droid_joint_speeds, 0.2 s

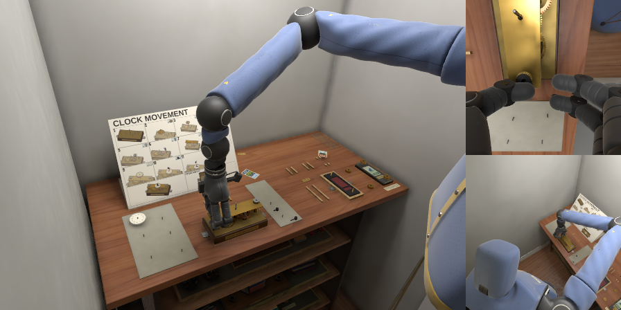R joints 92 18 -113 102 -68 -4 29, 693 11 946, 1 -1 -100, -81 59 -1, 20, tips 0 -22 158, 15 20 160, -15 20 160. Torso joints 864. Base. Camera 293 613 1630, 42 -74 -53, -86 -52 4

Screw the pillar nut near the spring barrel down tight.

[0.01, 0.04, -0.01, -0.09, 0.01, 0.04, -0.13, 0.86, 0.000, 0.008, -0.004, 0.000, 0.000, 0.000, 0.000, 0.000, 0.000, 0.000, 0.000, 0.000, 0.00]
